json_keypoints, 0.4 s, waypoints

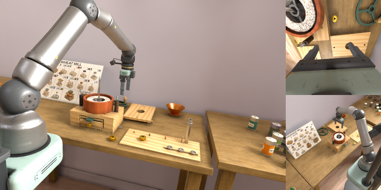R 585 -189 177, -1 0 -100, 100 -1 -1, 101. Base. Camera -475 -470 499, 94 16 -30, 20 -98 10
{"arm": {"points": [586.2, -189.2, 296.7, 523.9, -188.7, 177.4, 645.4, -189.3, 175.9]}, "base": [0.0, 0.0, 0.000]}

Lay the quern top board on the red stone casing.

{"arm": {"points": [609.9, -271.4, 192.4, 549.1, -271.6, 72.4, 670.5, -270.7, 72.3]}}
